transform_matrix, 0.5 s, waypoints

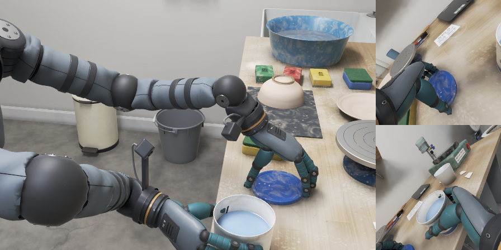R 548 19 950, 90 36 -23, 37 -93 0, 95, tips 14 -14 122, 21 96 125, 4 96 125, -13 96 122, -28 91 108. L 612 195 912, 4 0 -100, -100 6 -4, 96, tips 15 15 122, 21 -98 126, 4 -100 125, -13 -96 121, -28 -95 107. Camera 548 -504 1442, -15 85 -50, 98 17 0
right matrix: 0.215 0.373 0.903 0.548 0.087 -0.928 0.363 0.019 0.973 0.001 -0.232 0.950; gripper: 0.095; thumb: 0.014 -0.014 0.122; index: 0.021 0.096 0.125; middle: 0.004 0.096 0.125; ring: -0.013 0.096 0.122; little: -0.028 0.091 0.108
left matrix: -0.062 -0.997 0.044 0.612 -0.998 0.062 -0.003 0.195 0.000 -0.044 -0.999 0.912; gripper: 0.096; thumb: 0.015 0.015 0.122; index: 0.021 -0.098 0.126; middle: 0.004 -0.100 0.125; ring: -0.013 -0.096 0.121; little: -0.028 -0.095 0.107

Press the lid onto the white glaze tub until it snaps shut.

right matrix: 0.217 0.373 0.902 0.549 0.085 -0.928 0.363 0.019 0.973 -0.001 -0.233 0.950; gripper: 0.080; thumb: 0.015 0.004 0.127; index: 0.021 0.084 0.126; middle: 0.004 0.091 0.125; ring: -0.013 0.094 0.122; little: -0.027 0.090 0.109
left matrix: -0.122 -0.992 0.041 0.606 -0.993 0.122 -0.003 0.184 -0.002 -0.041 -0.999 0.964; gripper: 0.084; thumb: 0.016 -0.025 0.127; index: 0.020 -0.079 0.127; middle: 0.005 -0.089 0.125; ring: -0.012 -0.091 0.123; little: -0.028 -0.096 0.107
